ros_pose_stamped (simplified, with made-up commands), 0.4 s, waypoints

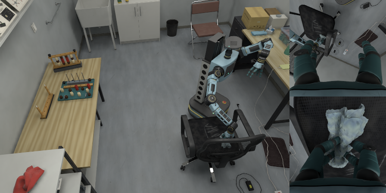R 479 -502 488, 1 -1 -100, -67 -74 0, 6, tips 21 2 129, 19 25 130, -19 16 128, -19 -8 126. L 361 -35 943, 5 -33 -94, 38 88 -29, 112, tips 19 66 131, 19 -66 131, -19 -66 131, -19 66 131. Base. Camera 721 -1717 2262, -51 44 -74, 69 72 -5
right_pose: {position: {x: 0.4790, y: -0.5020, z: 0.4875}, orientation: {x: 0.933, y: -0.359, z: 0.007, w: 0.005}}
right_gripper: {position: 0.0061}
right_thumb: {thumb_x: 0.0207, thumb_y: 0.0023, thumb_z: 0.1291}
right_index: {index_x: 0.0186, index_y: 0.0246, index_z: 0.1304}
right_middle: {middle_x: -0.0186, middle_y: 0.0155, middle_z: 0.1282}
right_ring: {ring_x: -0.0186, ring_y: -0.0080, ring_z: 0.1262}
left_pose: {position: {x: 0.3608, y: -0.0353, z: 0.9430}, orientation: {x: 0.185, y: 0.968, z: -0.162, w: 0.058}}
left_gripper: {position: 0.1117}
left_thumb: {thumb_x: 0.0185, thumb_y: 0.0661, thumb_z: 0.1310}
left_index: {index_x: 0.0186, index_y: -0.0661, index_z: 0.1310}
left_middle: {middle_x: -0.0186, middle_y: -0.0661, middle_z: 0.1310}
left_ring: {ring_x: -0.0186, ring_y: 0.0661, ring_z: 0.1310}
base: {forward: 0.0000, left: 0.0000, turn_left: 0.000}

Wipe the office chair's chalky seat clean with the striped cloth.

right_pose: {position: {x: 0.4084, y: -0.4390, z: 0.4847}, orientation: {x: 0.933, y: -0.359, z: 0.003, w: 0.002}}
right_gripper: {position: 0.0000}
right_thumb: {thumb_x: 0.0185, thumb_y: 0.0229, thumb_z: 0.1150}
right_index: {index_x: 0.0186, index_y: -0.0107, index_z: 0.1131}
right_middle: {middle_x: -0.0186, middle_y: -0.0092, middle_z: 0.1150}
right_ring: {ring_x: -0.0186, ring_y: 0.0122, ring_z: 0.1139}
left_pose: {position: {x: 0.3603, y: -0.0354, z: 0.9433}, orientation: {x: 0.185, y: 0.968, z: -0.162, w: 0.058}}
base: {forward: 0.0008, left: 0.0004, turn_left: 0.000}
